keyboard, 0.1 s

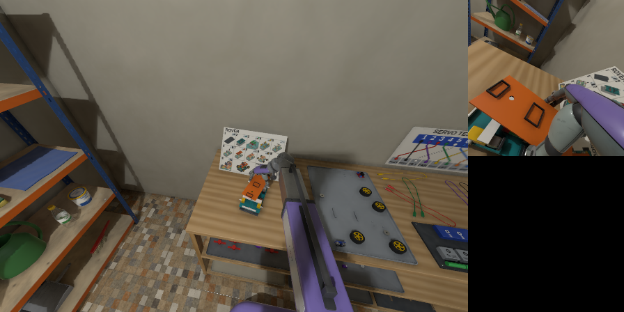R 137 754 649, -3 100 -5, -85 0 53, 79, tips 15 -1 122, 24 93 122, 6 93 123, -8 29 65, -17 31 57. Base. Camera 1680, 0 65 76, 100 0 0

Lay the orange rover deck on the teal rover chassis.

> a1 w2 q2 x15
